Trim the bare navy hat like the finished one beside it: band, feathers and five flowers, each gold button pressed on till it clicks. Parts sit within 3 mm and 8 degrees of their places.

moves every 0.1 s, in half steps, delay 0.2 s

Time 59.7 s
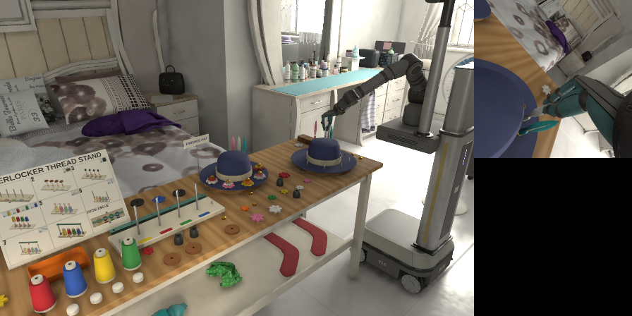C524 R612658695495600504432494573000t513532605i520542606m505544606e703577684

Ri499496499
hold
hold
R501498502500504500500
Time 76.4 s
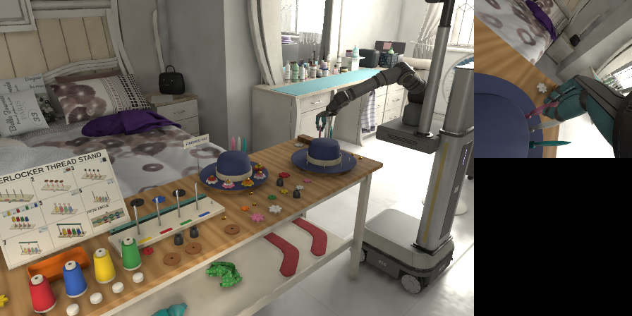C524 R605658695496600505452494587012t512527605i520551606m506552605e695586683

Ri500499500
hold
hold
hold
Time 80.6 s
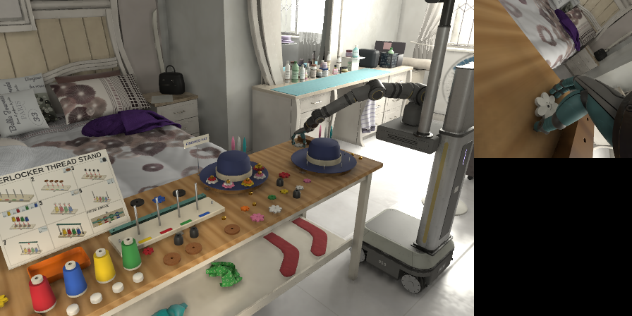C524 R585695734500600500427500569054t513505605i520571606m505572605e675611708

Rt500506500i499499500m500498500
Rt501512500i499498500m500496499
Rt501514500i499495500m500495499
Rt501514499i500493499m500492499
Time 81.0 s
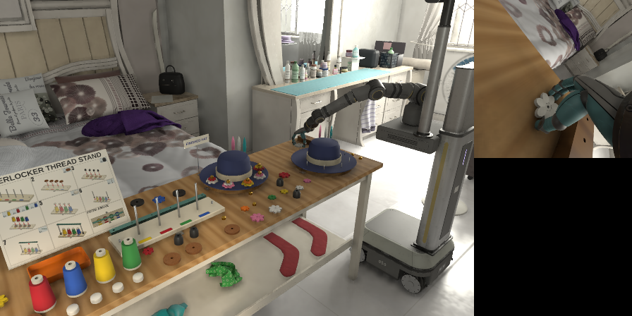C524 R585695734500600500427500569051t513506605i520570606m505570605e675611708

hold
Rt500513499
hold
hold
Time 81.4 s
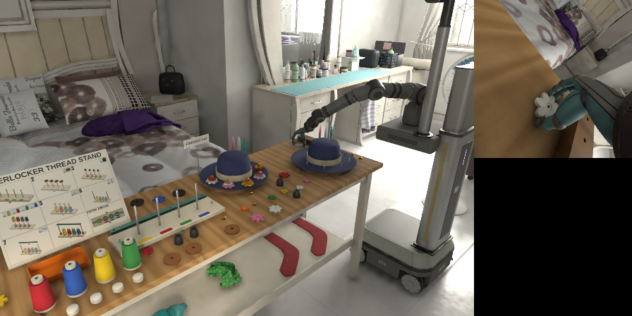C524 R585695734500600500427500569050t513507605i521569605m505570605e675611708

R500480500
R500454500
R500418500
R502390501
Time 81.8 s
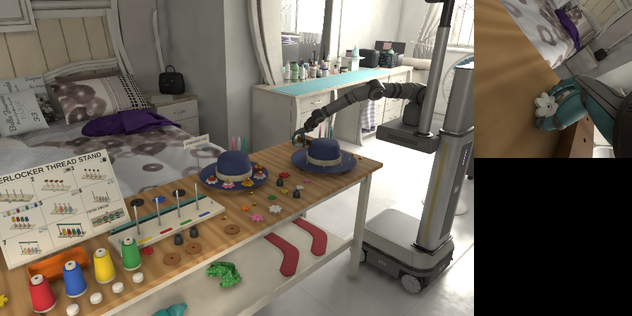C524 R585694734500600500427500569050t513507605i521569605m505570605e675610708

R501368502
R501358502
R501352502
R502352501
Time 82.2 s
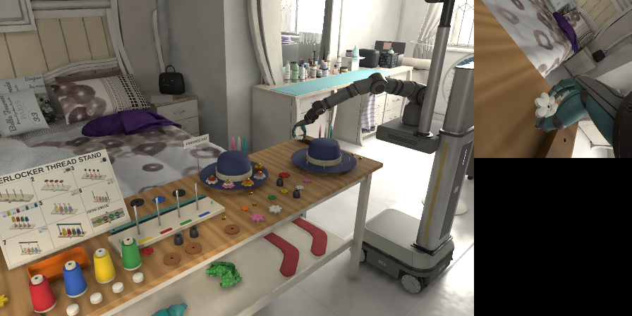C524 R585678734500600500427500569050t513507605i521569605m505570605e678598708

R502358501
R501368502
R501392502
R501418502
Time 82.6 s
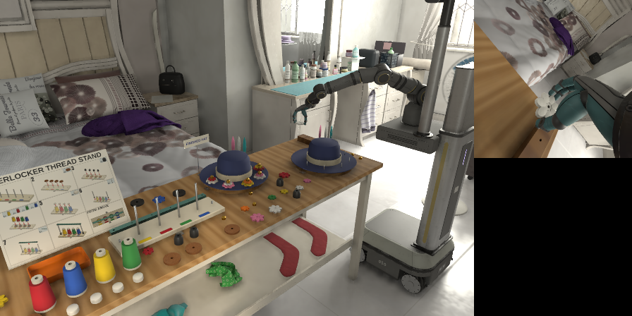C524 R585656734500600500427500569050t513507605i521569605m505570605e682589710

R501450502
hold
hold
hold
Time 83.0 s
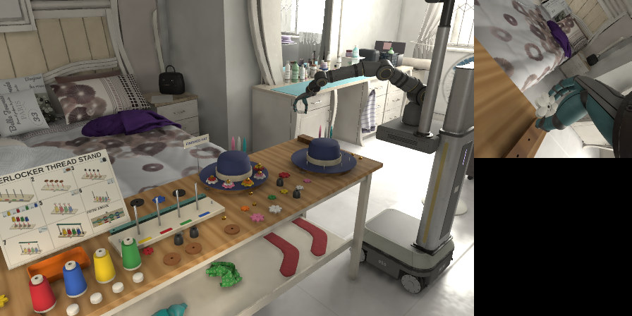C524 R585643734500600500427500569050t513507605i521569605m505570605e683586711

hold
B499500500
B492500500
B480500500
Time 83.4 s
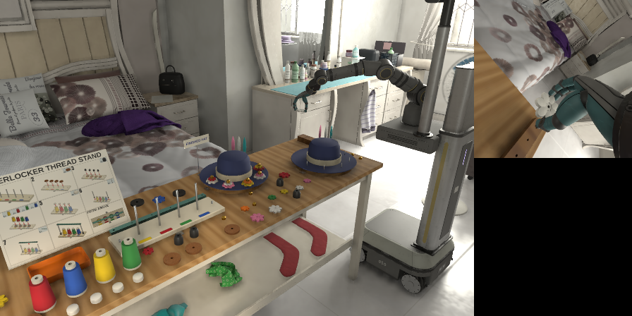C524 R585643734500600500427500569050t513507605i521569605m505570605e683586711

B465500500
B452500501
B442499501
B437499501
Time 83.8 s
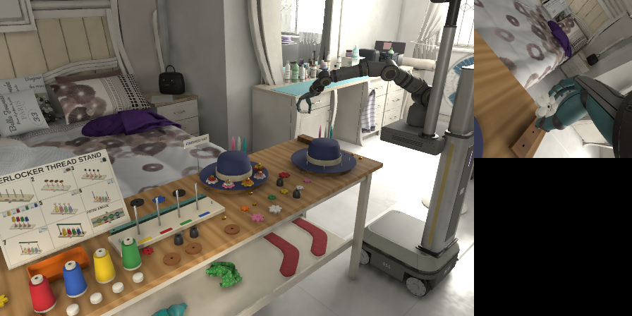C524 R592643725500600500427500569050t513507605i521569605m505570605e691586701

B435499500
B438500501
Rt502513499i498494500m500492498 B444500501
B454500501
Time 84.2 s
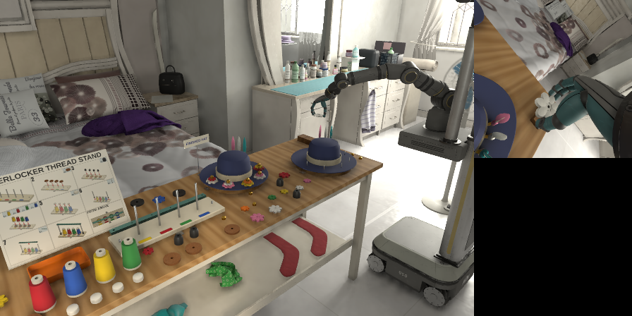C524 R609643704500600500427500568050t513507605i521569605m505570605e707586682

B466500500
B481500500
B493503500
Rt499514499m501493499 B500512500
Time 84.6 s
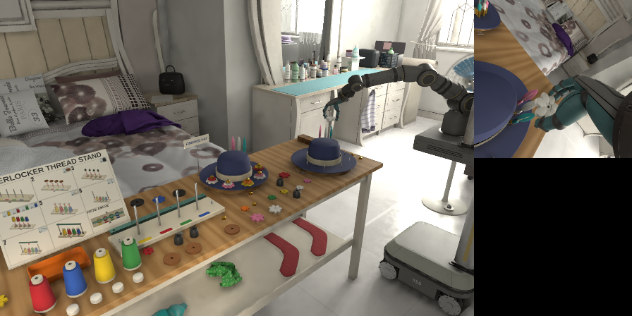C524 R618642692500600500427500568050t514506605i519569606m505569605e717586670

B501527500
B500542499
B500553499
B500561499
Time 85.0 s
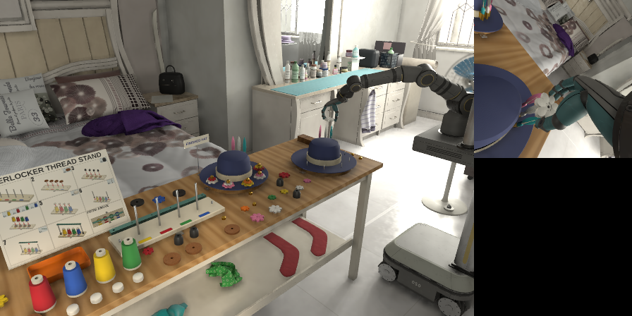C524 R611642687500600500427500568050t513506605i519569606m505569605e710586664

R500500500 B500565499
B500566499
B500563499
B500556499
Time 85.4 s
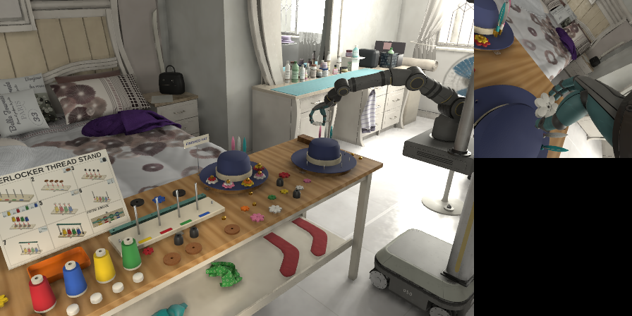C524 R591643671500600500427500569050t513506605i520569606m505569605e690586648

B500546499
B500533499
B500519500
hold
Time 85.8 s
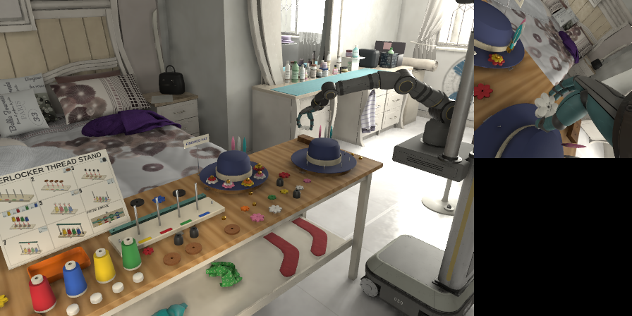C524 R576643659500600500427500569050t513506605i520569606m505569605e675586636

hold
hold
hold
hold
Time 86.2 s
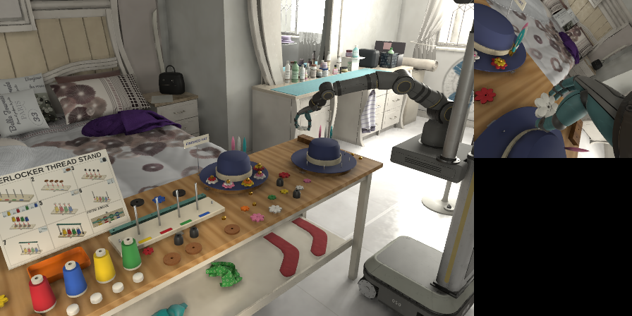C524 R575643659500600500427500569050t513506605i520569606m505569605e674586635

R506516495500498500500
R514536489500496500500
R521566477500492500500
R528588471500490500500
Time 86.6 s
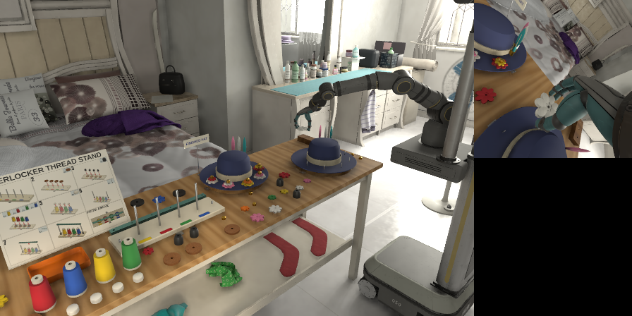C524 R576646657500600500427500568050t513506605i520569606m505569605e674586635

R528600469500490500500
R528600471500492500500
R521586479500494500500
R514568488
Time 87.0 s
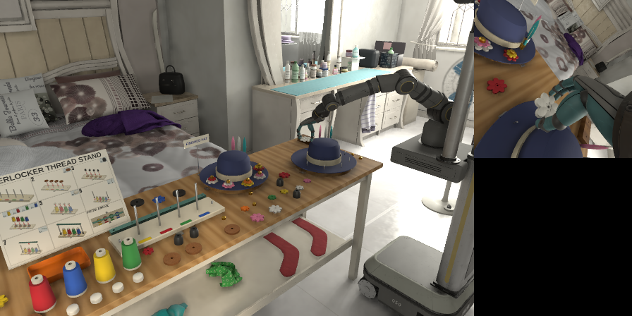C524 R579659653500600500424500564050t513506605i520569606m505569605e675585631

R508542494
hold
hold
R502502501
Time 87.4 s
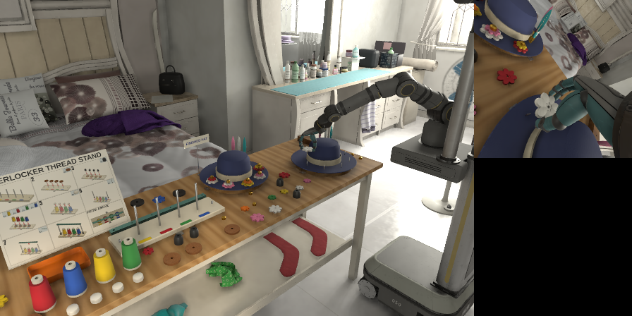C524 R581667651500600500423500563050t513506605i520569606m505569605e674588629

hold
hold
R500516500t500514499i500494499m500493498
R500534500
R500552500
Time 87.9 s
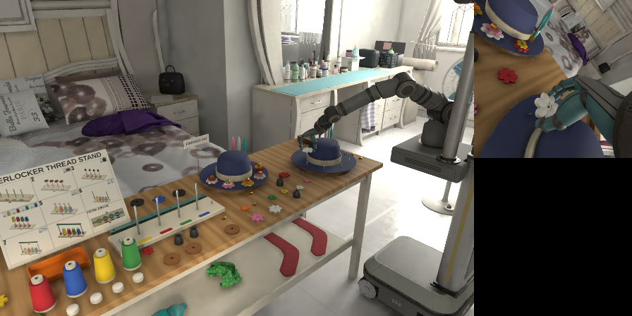C524 R581668651500600500423500563050t513506605i520569606m505569605e674588629

R500560500
R502556501
R502544501499498502500
R501526502
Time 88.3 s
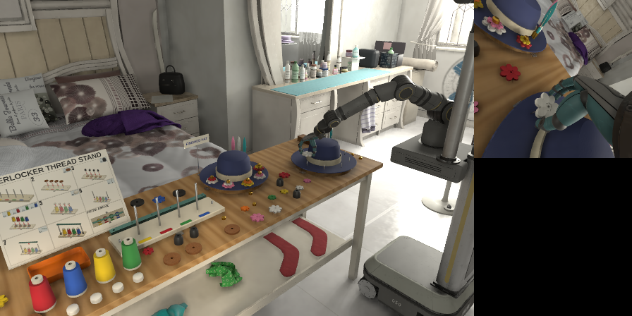C524 R581676651500600500423500563050t512507605i520569605m505569605e671592628

R501514502
hold
hold
hold
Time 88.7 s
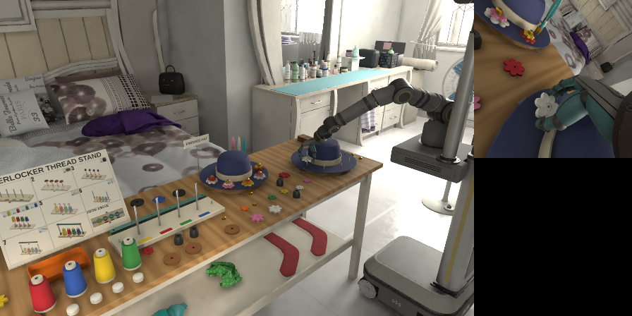C524 R581680651500600500422500563050t512507605i520569605m505569605e671594627

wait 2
R500500500
R500504500
R502510501
R502512501
R502514501
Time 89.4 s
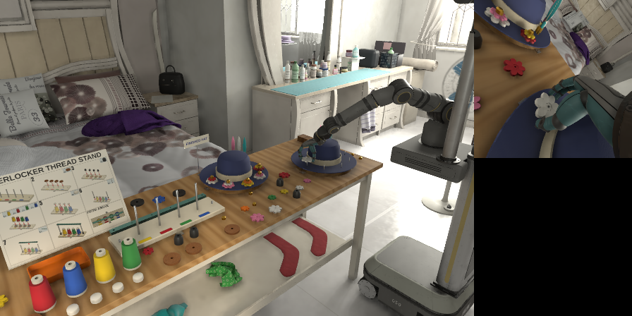C524 R581681651500600500422500563050t512507605i520569605m505569605e670595627

R502514501
R501516502
R501514502
R499514502
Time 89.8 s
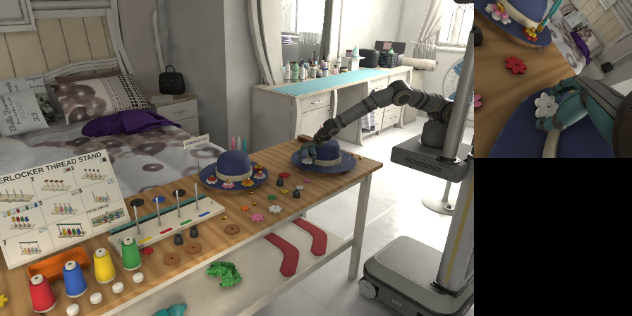C524 R581683651500600500422500563050t512507605i520569605m505569605e670596627

R499514502
R502516501
R502516501
R502514501t502514499
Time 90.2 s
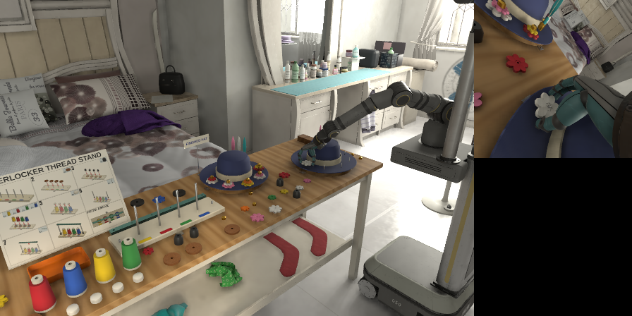C524 R581686651500600500422500563050t512507605i520569605m505569605e669598627

hold
hold
hold
hold
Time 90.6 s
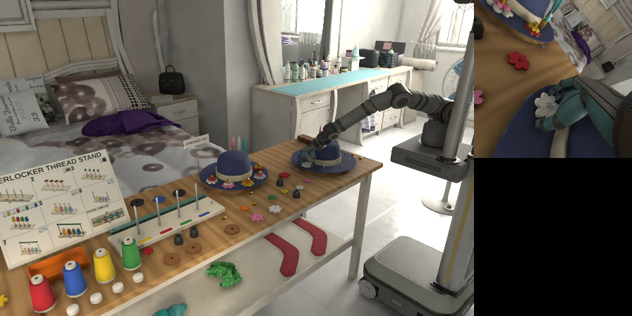C524 R581688651500600500422500563050t513507605i520569605m505569605e669599627

Rt501510499i500496500m500494499
Rt500503500i500499500m500498500
Rt500499500i500501500m500501500
Rt500499500i500501500m500501500
Rt500498500i500502500m500502500
Rt500498500i500503500m500502500
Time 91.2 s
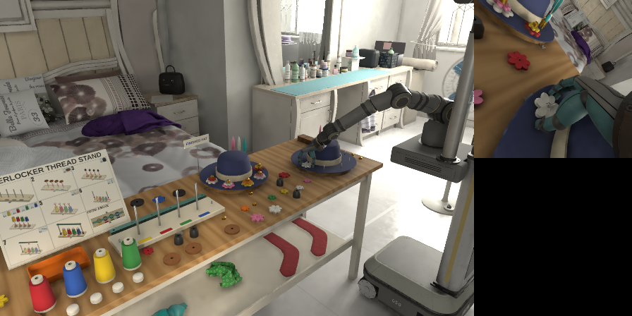C524 R581688651500600500422500563053t513505605i521570605m505571605e669599627

Rt500497500i500504500m500504500
Rt500498500i500505500m500504500
Rt500499500
Ri499502500
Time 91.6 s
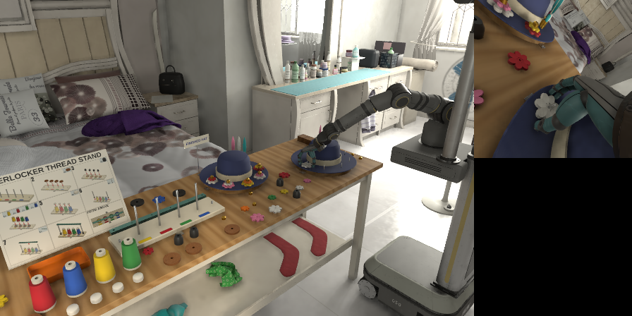C524 R581688651500600500422500563058t513503605i521574605m505574605e669599627

hold
R501496502
hold
R501494502
R500494500
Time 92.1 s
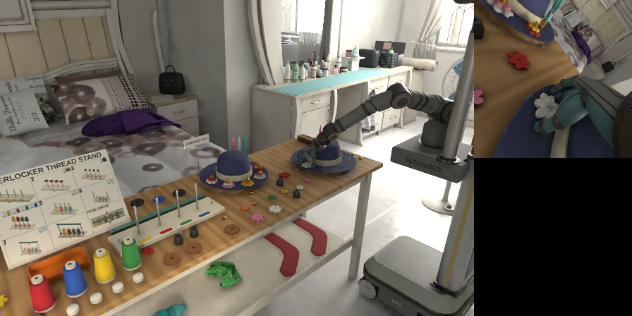C524 R581687651500600500422500563061t513502605i520576605m505576605e669599627

R500492500
R500486500
R501476502
R501464502
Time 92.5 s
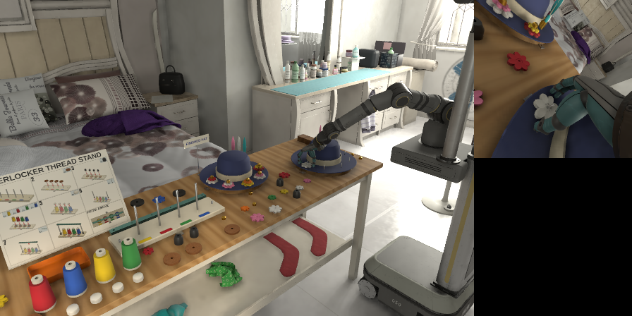C524 R581687651500600500422500563061t513502605i520576605m505576605e669598627

R501442502
R501422502
R499406502
R499400502
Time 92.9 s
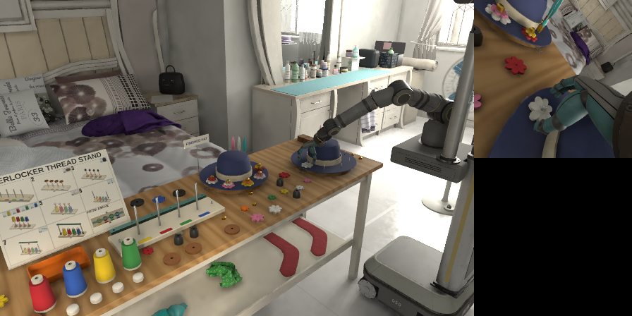C524 R581679651499600500422500563061t513502605i520576605m505576605e671594627

R501398502
R502400501
R502416501
R502436501
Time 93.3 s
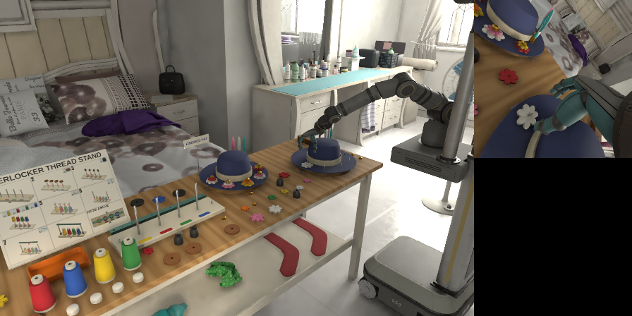C524 R581664651499600500422499563061t513502605i520576605m505576605e675586629

R501462502
hold
hold
hold
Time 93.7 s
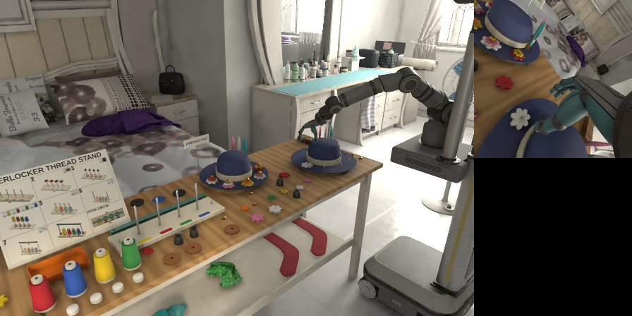C524 R581656651499600500422500563061t513502605i520576605m505576605e677583630

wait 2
Rt500497500i498504500m499490499
Rt500493500i496508500m499474486
Rt500489499i494511499m500463467
Rt500490499i495509499m500473462
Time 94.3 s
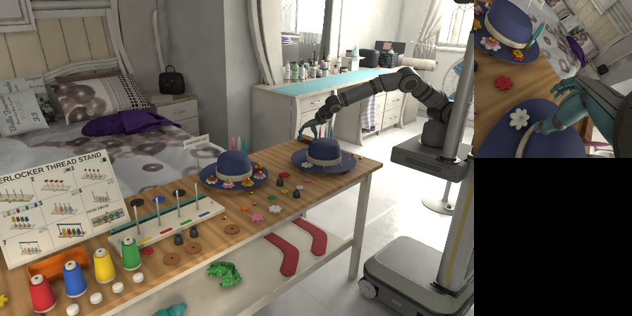C524 R581656651500600500422500563060t513499605i518580605m505564602e677582630

Rm501487473
hold
Rm500499495
Rm500500498
